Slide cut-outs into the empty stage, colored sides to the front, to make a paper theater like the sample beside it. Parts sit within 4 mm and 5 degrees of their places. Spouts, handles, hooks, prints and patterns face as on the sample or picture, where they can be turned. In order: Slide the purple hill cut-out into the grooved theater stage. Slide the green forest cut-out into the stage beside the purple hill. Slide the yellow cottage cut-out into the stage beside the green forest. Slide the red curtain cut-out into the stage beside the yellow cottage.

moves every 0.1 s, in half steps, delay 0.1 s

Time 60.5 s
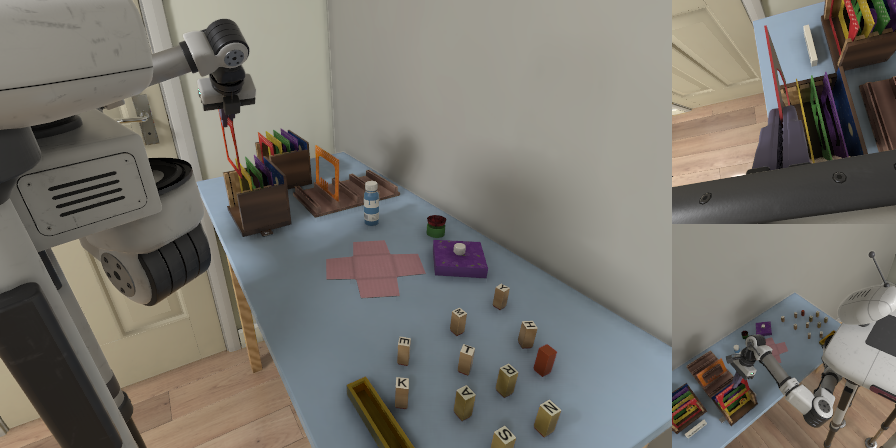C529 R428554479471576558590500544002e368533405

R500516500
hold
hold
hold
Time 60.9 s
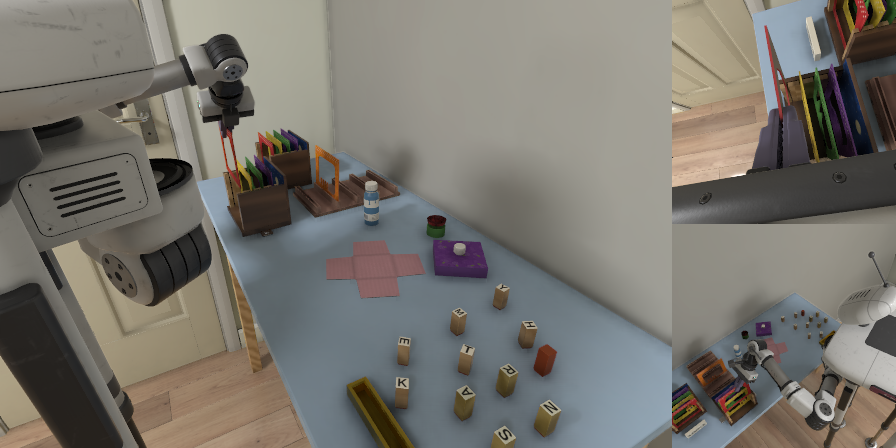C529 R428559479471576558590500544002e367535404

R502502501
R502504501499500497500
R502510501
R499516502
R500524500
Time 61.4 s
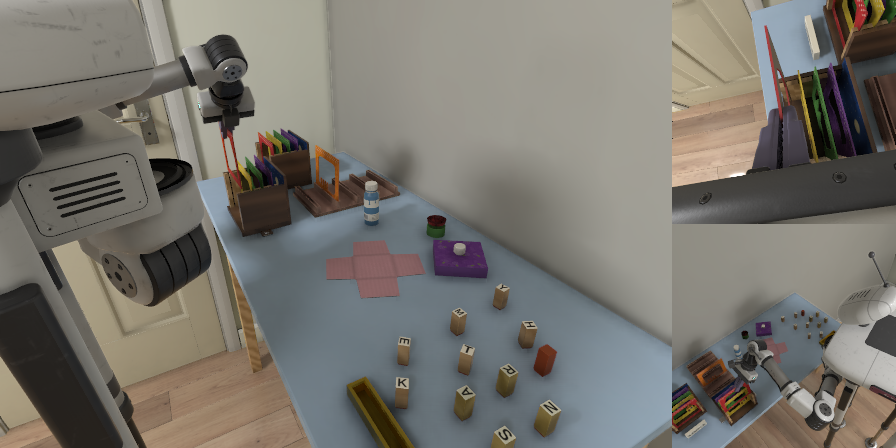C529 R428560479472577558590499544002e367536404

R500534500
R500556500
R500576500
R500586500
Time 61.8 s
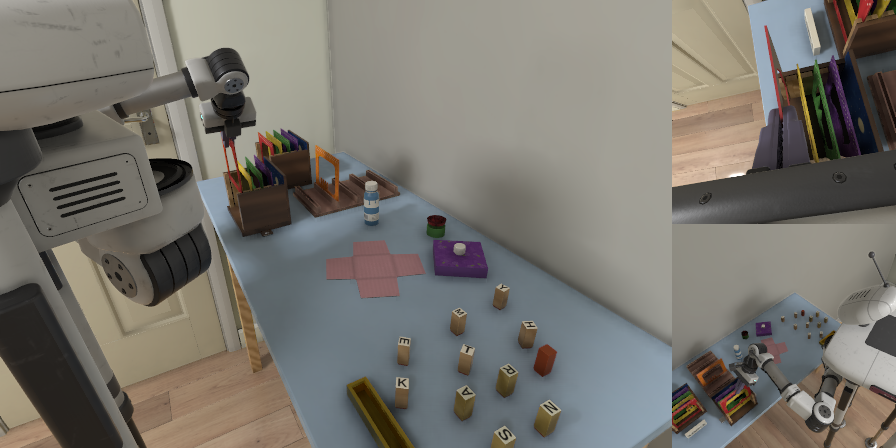C529 R428569479472577557590499544002e365541405

R500586500
R498570499
R498548499
R500526500
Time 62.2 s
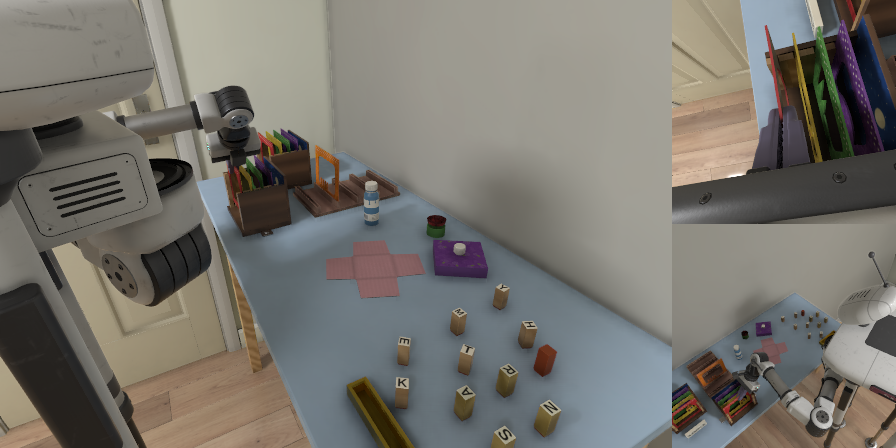C529 R428583479472577558590499544002e364547405

R500514500
R500506500
hold
hold
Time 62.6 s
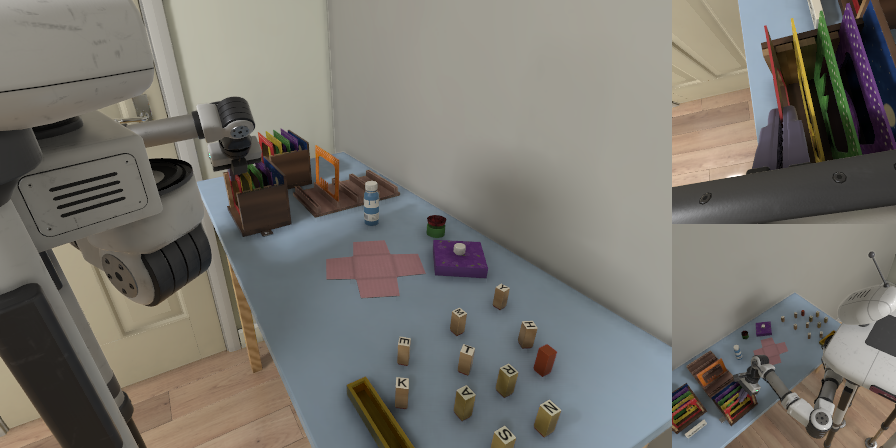C529 R428587479472577558590499544002e364548405

hold
R500502500500500500510
R500502500500500500508
hold
hold
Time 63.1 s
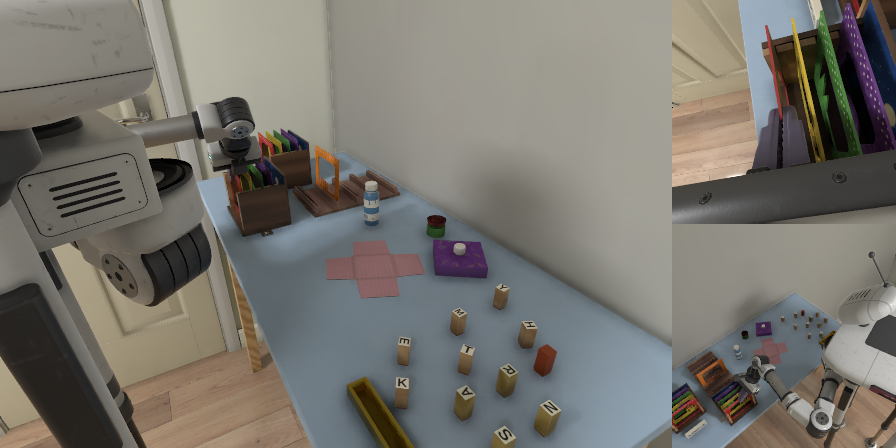C529 R428587479472577558590499544003e364549405

hold
hold
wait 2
R500476500
R501450498
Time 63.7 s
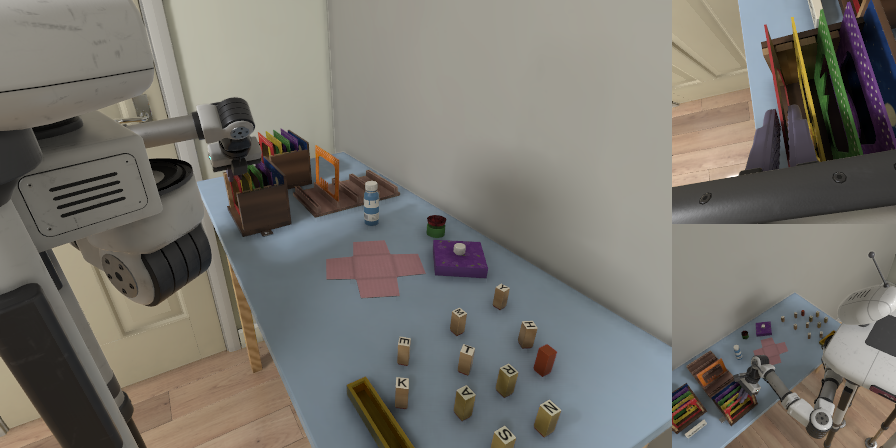C529 R428587479472577558590499544010e364549405

R507424488
R513418473500500500540e511426485
R523420455500500500540e513416479
R528432444500500500540
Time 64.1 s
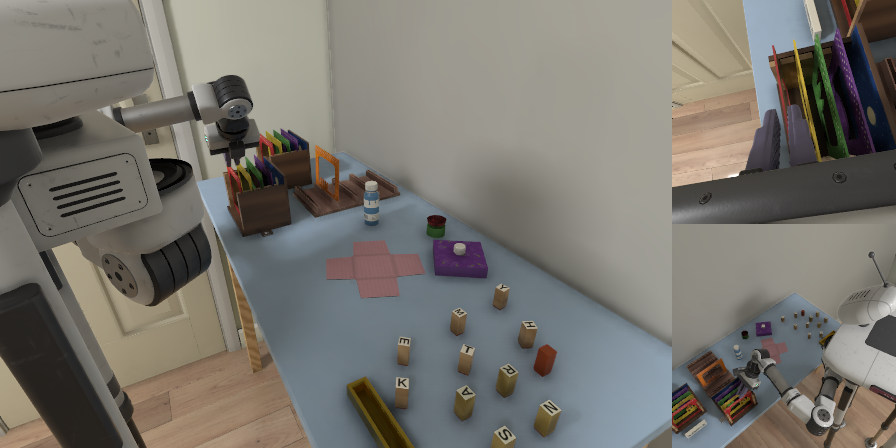C529 R429574477472577558590499544010e365541404

R527450446500500500540
R519464460500500500540
R512480477499500502528
hold
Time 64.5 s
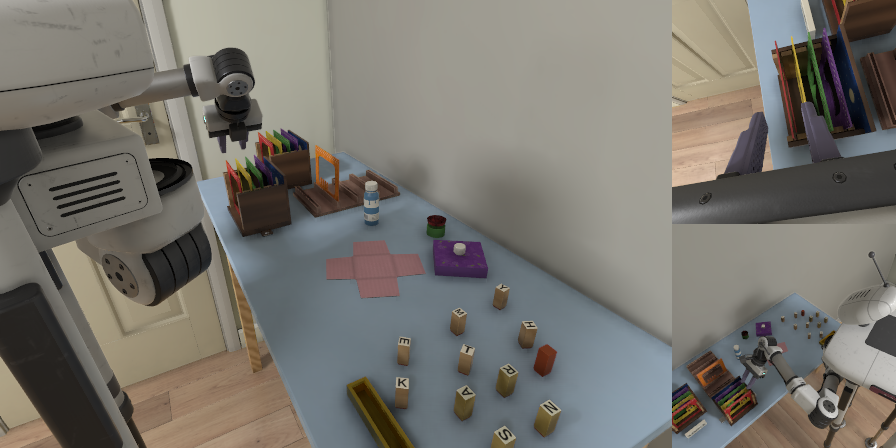C529 R434563467472576558590499544042e367531401

hold
hold
hold
hold
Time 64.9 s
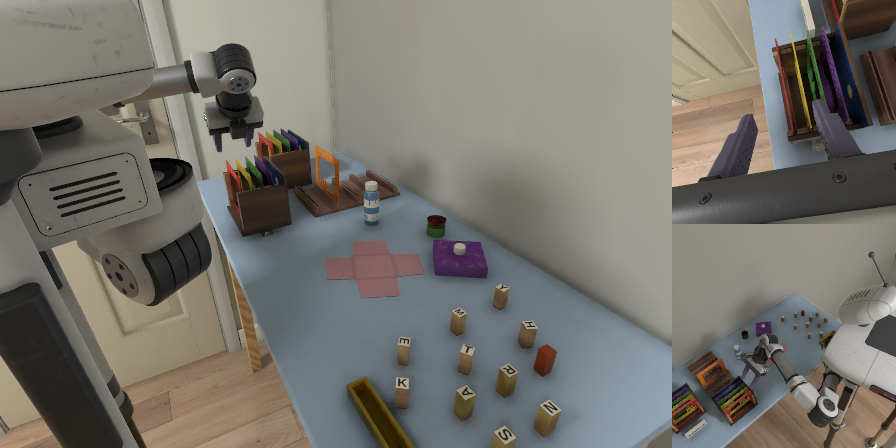C529 R435562466472576558590500544055e367530401

hold
hold
hold
hold
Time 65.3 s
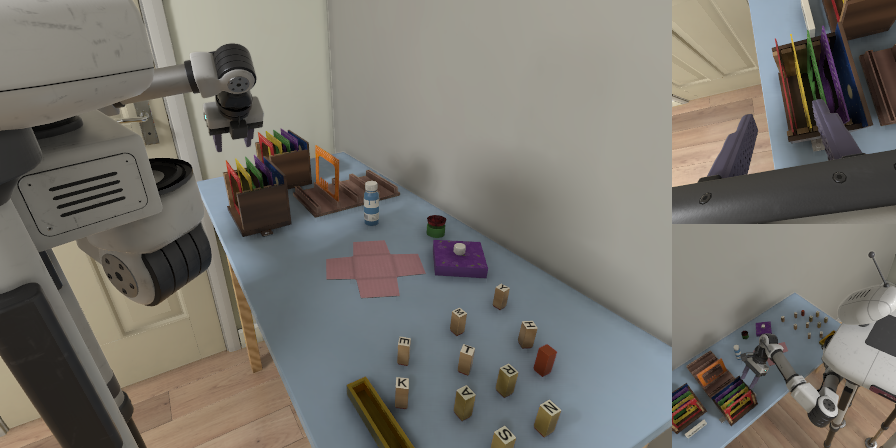C529 R435562466472576558590500544055e367530401

hold
hold
hold
hold
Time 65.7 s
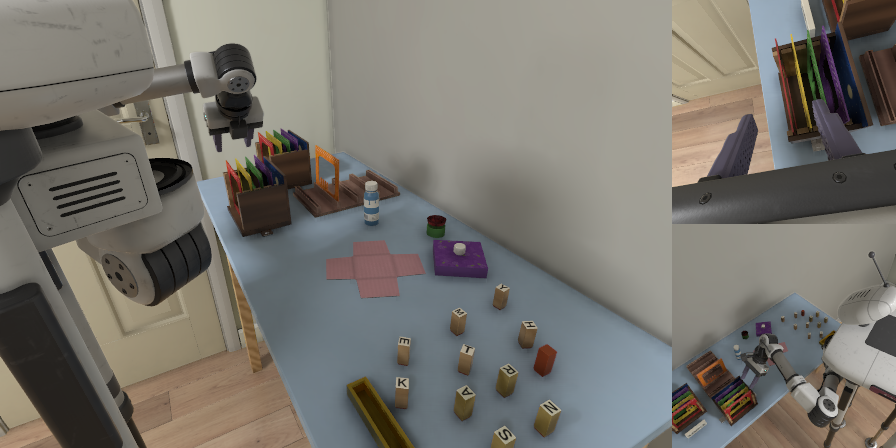C529 R435562466472576558590500544055e367530401

done
